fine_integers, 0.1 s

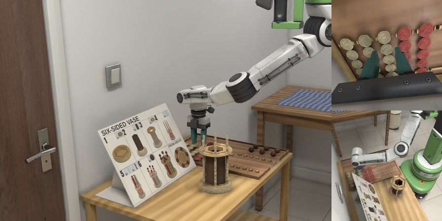R 839 21 55, 0 0 -100, -99 11 0, 38. Base. Camera 29 1780 774, 47 -84 -28, -88 -48 -3
83909,2059,5464,-20952,23357,-34,3752,0,0,0

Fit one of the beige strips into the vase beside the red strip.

83922,2075,5210,-20944,23358,-40,3752,2,21,0
